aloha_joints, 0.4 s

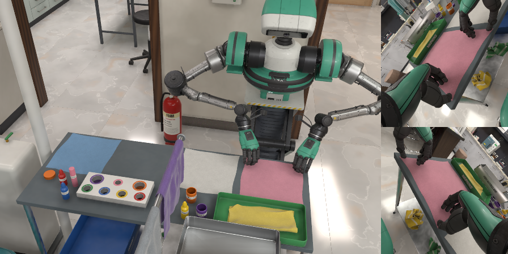R joints 53 59 -80 136 26 -62 54, 360 -80 15, 1 0 -100, 87 50 1, 31, tips 14 24 124, 21 70 125, 4 70 125, -13 70 122, -28 72 110. L joints 44 69 -69 137 31 -55 46, 367 130 15, 1 0 -100, -86 50 -1, 31, tips 14 -23 124, 21 -70 125, 4 -70 125, -12 -70 122, -27 -72 109. Torso joints 260. Base. Camera 1663 -103 1115, -79 -15 -59, -19 98 1
[0.776, 1.196, -1.210, 2.385, 0.544, -0.960, 0.800, 0.33, 0.014, -0.023, 0.124, 0.021, -0.070, 0.125, 0.004, -0.070, 0.125, -0.012, -0.070, 0.122, -0.027, -0.072, 0.109, 0.932, 1.030, -1.390, 2.372, 0.461, -1.086, 0.947, 0.32, 0.014, 0.024, 0.124, 0.021, 0.070, 0.125, 0.004, 0.070, 0.125, -0.013, 0.070, 0.122, -0.028, 0.072, 0.110, 0.260, 0.000, 0.000, 0.000]

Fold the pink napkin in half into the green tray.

[0.772, 1.194, -1.213, 2.378, 0.539, -0.954, 0.801, 0.22, 0.015, -0.027, 0.124, 0.021, -0.062, 0.125, 0.004, -0.062, 0.126, -0.012, -0.061, 0.122, -0.028, -0.065, 0.109, 0.930, 1.029, -1.392, 2.367, 0.458, -1.082, 0.947, 0.12, 0.015, 0.029, 0.124, 0.021, 0.064, 0.125, 0.004, 0.063, 0.126, -0.013, 0.063, 0.122, -0.028, 0.064, 0.110, 0.259, 0.000, 0.000, 0.000]
